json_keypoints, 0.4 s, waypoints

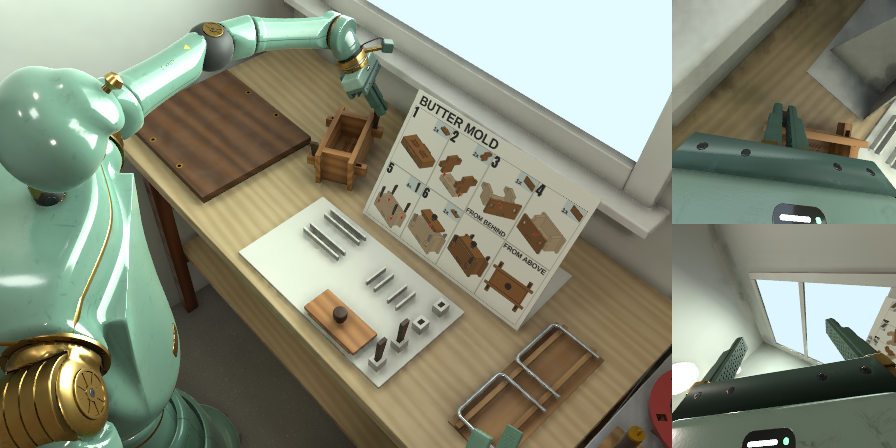R 551 -365 383, 53 59 60, 56 29 -77, 110. L 628 526 124, 46 -25 -85, -47 -88 0, 7. Base. Camera 324 -616 1079, 11 64 -76, 99 -17 1
{"right": {"points": [487.1, -436.5, 310.5, 514.2, -383.9, 433.5, 587.5, -346.8, 332.8]}, "left": {"points": [572.7, 555.9, 226.6, 621.9, 514.2, 124.5, 634.6, 538.0, 124.5]}, "base": [0.0, 0.0, 0.000]}

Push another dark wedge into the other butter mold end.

{"left": {"points": [572.2, 556.1, 214.8, 623.1, 517.5, 112.8, 632.5, 535.2, 112.7]}}
